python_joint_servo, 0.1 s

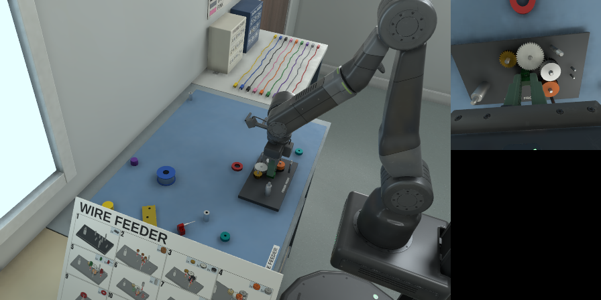R joints -7 26 113 0 41 7, 410 -24 901, 0 0 -100, 0 -100 0, 13. Torso joints 440. Base. Camera 253 843 1688, 26 -72 -64, -92 -39 7
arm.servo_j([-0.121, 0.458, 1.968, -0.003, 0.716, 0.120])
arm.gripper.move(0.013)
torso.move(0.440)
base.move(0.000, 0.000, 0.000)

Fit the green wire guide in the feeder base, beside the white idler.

arm.servo_j([-0.122, 0.458, 1.969, -0.003, 0.716, 0.113])
arm.gripper.move(0.028)
